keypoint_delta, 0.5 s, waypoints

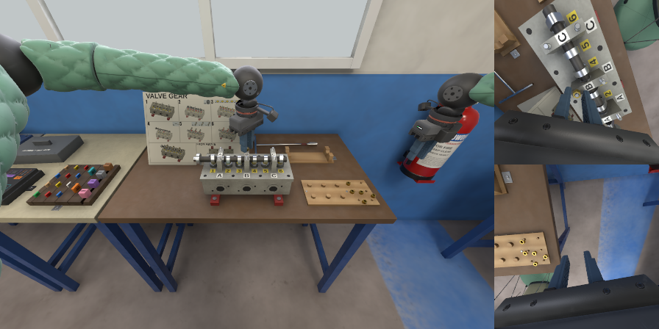R 558 380 506, 0 100 0, 99 0 14, 28. L -2 370 544, 0 100 0, -67 0 -74, 21. Base. Head 0 39. Camera 532, 0 64 77, 100 0 0

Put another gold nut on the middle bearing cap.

R500500500 L554478488511499494493499507 B500500500
